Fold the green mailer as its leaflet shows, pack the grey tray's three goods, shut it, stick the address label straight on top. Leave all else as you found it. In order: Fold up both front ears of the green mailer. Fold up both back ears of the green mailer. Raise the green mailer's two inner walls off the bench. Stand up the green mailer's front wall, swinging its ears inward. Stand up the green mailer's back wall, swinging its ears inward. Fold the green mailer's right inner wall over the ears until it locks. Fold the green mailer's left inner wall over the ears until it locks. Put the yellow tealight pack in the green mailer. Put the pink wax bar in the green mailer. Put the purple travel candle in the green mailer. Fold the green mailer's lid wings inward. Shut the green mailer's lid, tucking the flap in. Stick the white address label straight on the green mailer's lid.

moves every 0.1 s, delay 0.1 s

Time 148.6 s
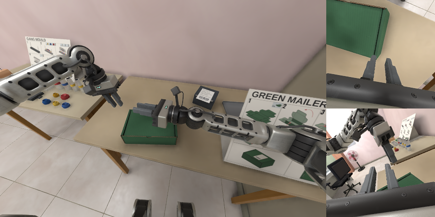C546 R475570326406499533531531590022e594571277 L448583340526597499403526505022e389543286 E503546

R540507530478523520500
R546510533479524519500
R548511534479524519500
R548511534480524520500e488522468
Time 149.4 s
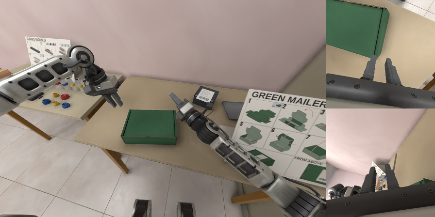C546 R515579353456495590533592522022e585593249 L448583340526597499404526505022e389543285 E503546

R554518513493524517500
R554519507496524516500e456519468
R554519504498524514500e451515472
R550519502499523513500e449510479
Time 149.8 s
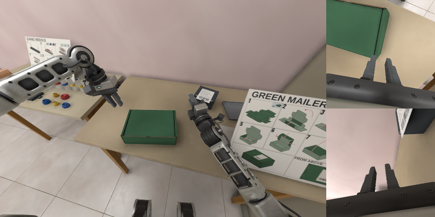C546 R539587357491498600513599503022e568601235 L448583340526597499404526505022e389543286 E503546

R542517501499519511500e454505488
R524509501499511506500
R507502501500504502500
hold
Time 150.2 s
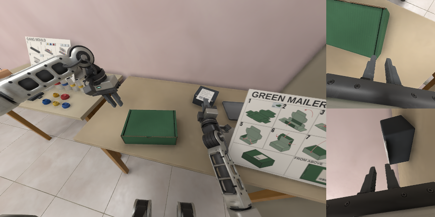C546 R554594357513501599500600499022e556602232 L448583340526597499404526505022e389543286 E503546

hold
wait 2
R499499500
hold
R499500500
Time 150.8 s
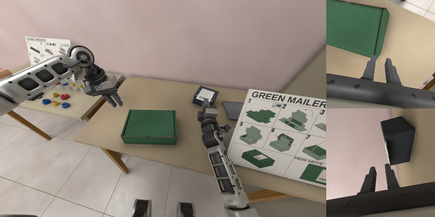C546 R553593358514500599500600500022e556602232 L448583340526597499404526505022e389543286 E503546

hold
hold
hold
R502509505
R504518511
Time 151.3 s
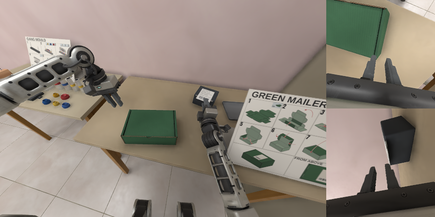C546 R553593358514500599500600500022e554602233 L448583340526597499404526505022e389543286 E503546

R504515516
R503508518
R503503519
R503501517
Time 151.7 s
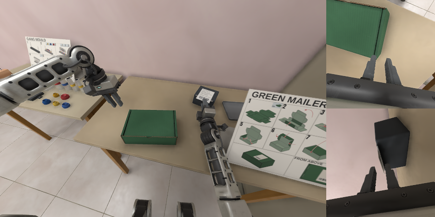C546 R555599365513500599500600500022e549602239 L448583340526597499403526505022e389543286 E503546

R502500510
hold
R500500500
hold
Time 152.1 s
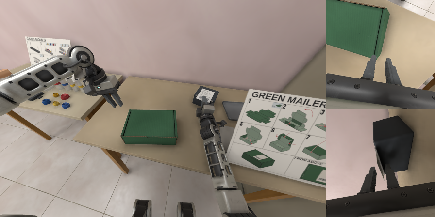C546 R555599369513500599500600500022e550601242 L448583340526597499404526505022e389543286 E503546

hold
hold
hold
R500501500
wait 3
R500500500500500500478
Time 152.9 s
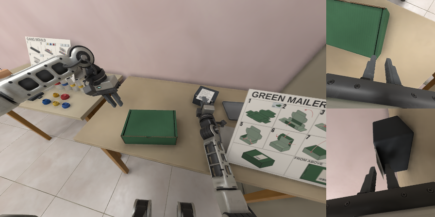C546 R555599369513500599500600500022e549601242 L448583340526597499404526505022e389543286 E503546

hold
hold
hold
R501496499e510501499
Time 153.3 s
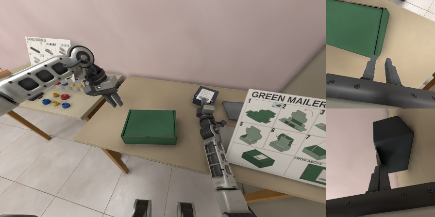C546 R555599369514500599500600500000e549601242 L448583340526597499404526505022e389543285 E503546

R500488497e520501499
R498478490e526501495
R494470482500499500500
R484474475500495500500
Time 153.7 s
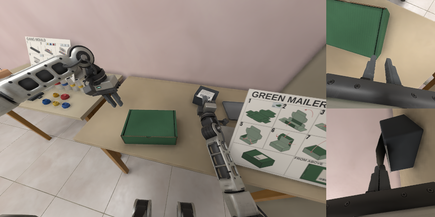C546 R554590364513500599500600500000e560602240 L448583340526597499404526505022e389543286 E503546

R471484469500489500500
R461493466500485500500
R457498465500484500500e521496477
R455500465500483500500e520495479
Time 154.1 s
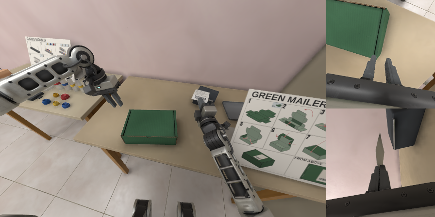C546 R537586348491501600500600499000e569601230 L448583340526597499404526505022e389543286 E503546

R455500465500483500500e518495482
R455501464500483500500e516495485
R456501464501483500500e516495488
R458500466501483500500e514495492
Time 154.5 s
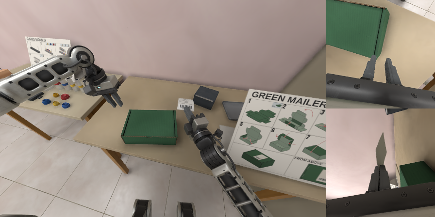C546 R520586334469500595500600500000e576599223 L448583340526597499404526505022e389543286 E503546

R462500469500485500500
R472500477500489500500
R487501489
R497500498500498500500
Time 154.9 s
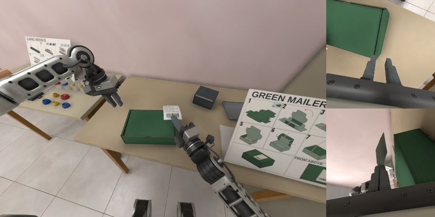C546 R508586324454500589500600500000e579598221 L448583340526597499404526505022e389543286 E503546

hold
hold
Re505499504
Re511497509
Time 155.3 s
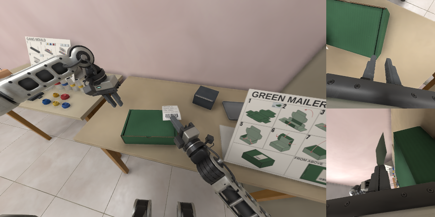C546 R508586325454500589500600500000e580597222 L448583340526597499404526505022e389543286 E503546

Re516495514
Re518493517
Re519492520
Re519491520
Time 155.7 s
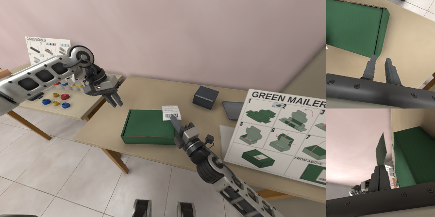C546 R508586325454500589500600500000e588594229 L448583340526597499404526505022e389543286 E503546

hold
hold
hold
Re505497506
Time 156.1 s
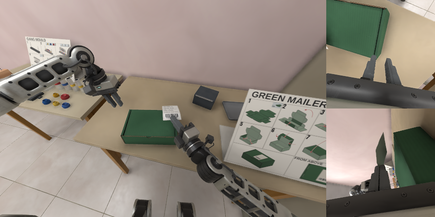C546 R508586325454500589500600500000e590593232 L448583340526597499404526505022e389543286 E503546

Re509495511
Re509494513 L500500500500500500478
R490501497500501500500
R477502494500502500500e480510505
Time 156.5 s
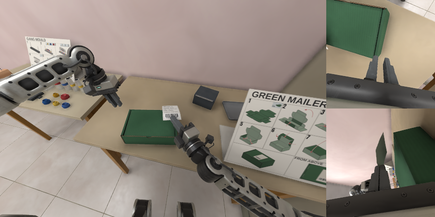C546 R506586324454500589500600500000e592592236 L448583340526597499403526505000e389543285 E503546

R465503491500503500500e468516503
R459502489500503500500e459518500
R460503488500503500500e459515498 L511502499
R464503490499503500500e467509506 L526504499500499500500
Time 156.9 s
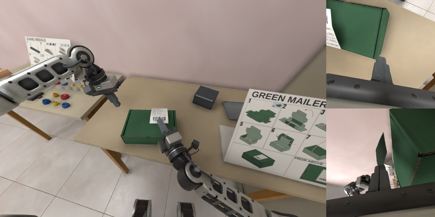C546 R490587320458500591500600500000e576599236 L450584339526597499404526505000e390543286 E503546

R477507494495502500500e481504510 L539506499
R491513498490500500500 L545507499500499500500
R499517499489500500500 L548508499500499500500
R501519500490500500500 L548508499
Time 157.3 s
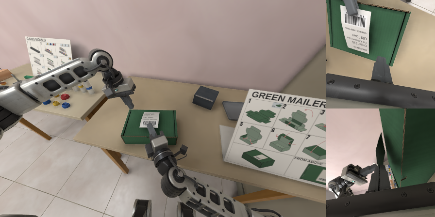C546 R484593318460512591500599487000e571600239 L471587339526597499403526503000e400546294 E503546

R500515500493500500500 L545510499500499500500
L540514499
R500501500 L528519499
L515523499
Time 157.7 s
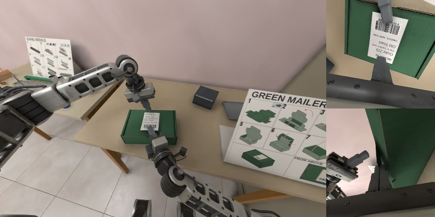C546 R484596318460516590500599483000e570600238 L485593338525597499403525503000e411550300 E503546

L506524500
L502522500
L500514500
L500511500500499500500
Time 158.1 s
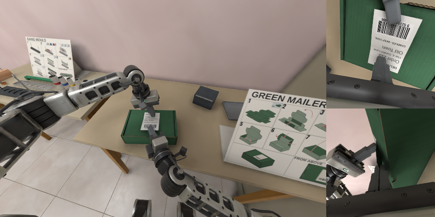C546 R484596319460515590500599483000e570600239 L487599339526597500403526503000e413553300 E503546

hold
hold
R500500499499500500512
hold
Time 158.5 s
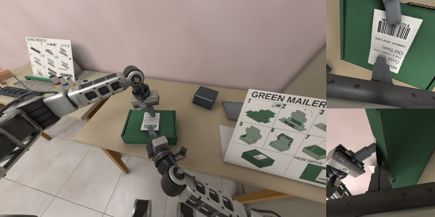C546 R484596319460516590500598483012e570600239 L487599339526597500403526503000e413553300 E503546

hold
hold
R501502498500497500500
R503501493500491500500e519495499
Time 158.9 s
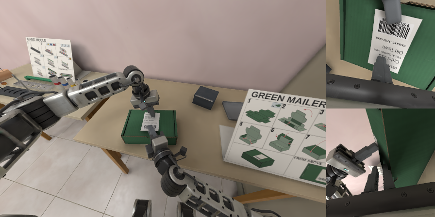C546 R484596318458515590500599483011e572600239 L487599339526597500403526503000e413553300 E503546

R507501488499485500500e533491499
R512500486499482500500e543485503
R520498488500481499500e550478505
R532494492500481500500e559467506
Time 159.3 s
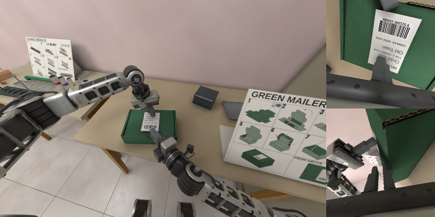C546 R489595313438516577504598483012e588594240 L487599339526597500403526503000e413553300 E503546

R542492495500482500500e562456505 L500507499
R547492496500482500500e560447503 L500494498
R546492496500482500500e551444502 L500486492
R543492496500483500500 L499489478
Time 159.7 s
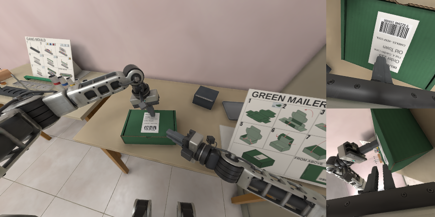C546 R511591310418516554509598485012e613572241 L487595336526597499403526502000e412552300 E503546

R535493497500486500500 L498502470
R518496498 L499516480
R505499499 L500520494
L500513499
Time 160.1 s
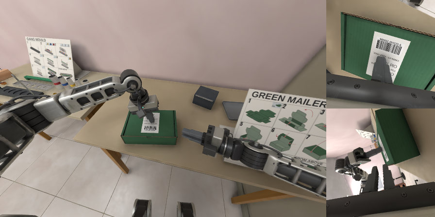C546 R518590309413516547511598486012e621561241 L487599329526597500403526502000e408554297 E503546

hold
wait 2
R500501501
hold
hold
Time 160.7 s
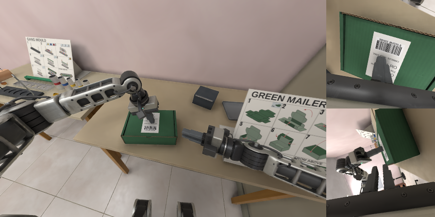C546 R518590309413516547511598486012e620561241 L487599329526597500403526502000e408554297 E503546

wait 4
L500506499
L500493498
L500485492
L500488478
L499502470
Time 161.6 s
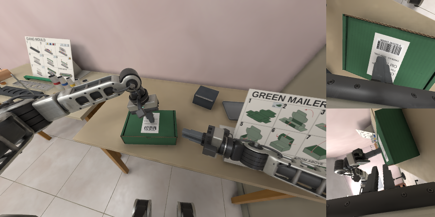C546 R518590309413516547511598486012e620561241 L487595326526597500403526502000e407553297 E503546

L499517480
L500521494
L500514500
hold
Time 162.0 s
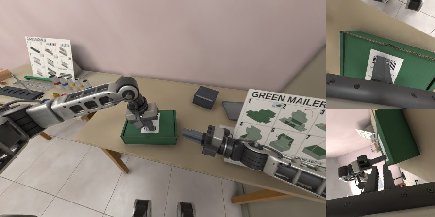C546 R518590309413516547511598486012e620561241 L487600320526596500404526502000e405555295 E503546

hold
hold
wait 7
L499504500
L499490501
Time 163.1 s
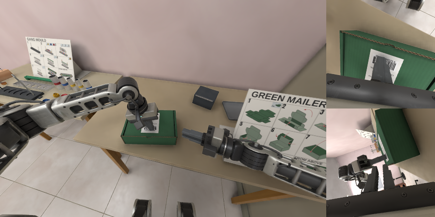C546 R518590309413516547511598486012e620561241 L487599319526597500403526502000e405555295 E503546

L494476500
L481469500
L466473500
L456480500
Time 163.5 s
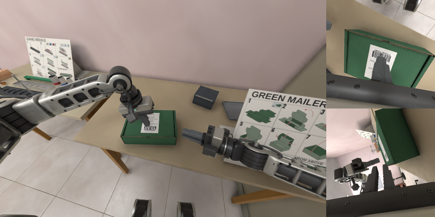C546 R518590309413516547511598486012e620561241 L476588319526597500403526502000e399550292 E503546

L453485499
L452486498
L454487499
L458488499
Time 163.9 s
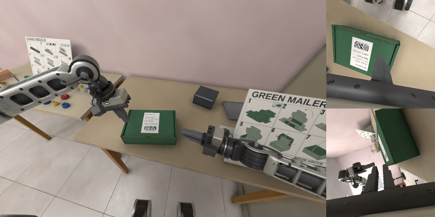C546 R518590309413516547511598486012e621561241 L456581319526597500403526502000e385544280 E503546

L466490499
L482495499
hold
hold
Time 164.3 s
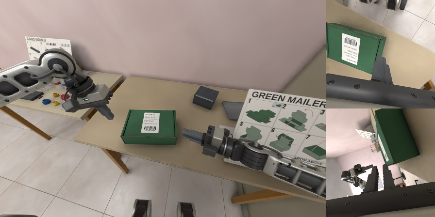C546 R518590309413516547511598486012e620561241 L449579318526597499403526502000e380541274 E503546

hold
hold
R500500500500500500538 L500500500500500500540
L500500500500500500540
L500500500500500500535
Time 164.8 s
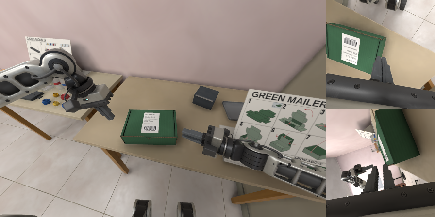C546 R518590309413516547511598486045e620561241 L449579318526597499403526502040e380541274 E503546

hold
hold
hold
R505490499
R511480497
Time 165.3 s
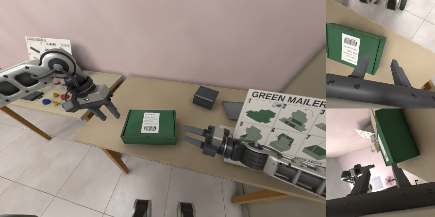C546 R518588309413516547511598486050e621559240 L449579318526597499403526502050e380541274 E503546

R516472495
R518469495
R516471496
R513477496
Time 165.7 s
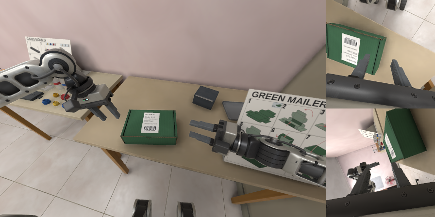C546 R525577307413517547511598486050e626546236 L449579318526597499403526502050e380541274 E503546

R507487498
hold
R500499500
R500500500
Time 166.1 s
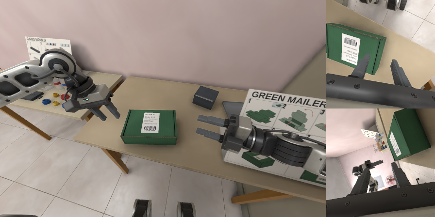C546 R528572306413516547511598486050e627542235 L449580318526597499403526502050e380541274 E503546

hold
hold
hold
hold
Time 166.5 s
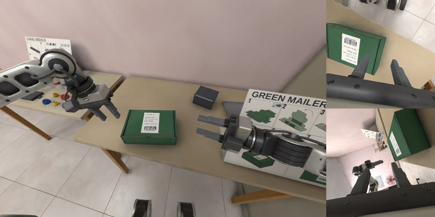C546 R528572306413516547511598486050e627543235 L449580318526597499403526502050e380541274 E503546

hold
hold
hold
hold
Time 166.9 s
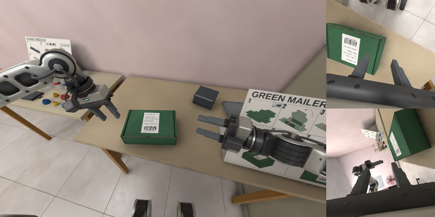C546 R528572306413516547511598486050e627543235 L449579318526597499403526502050e380541274 E503546

done
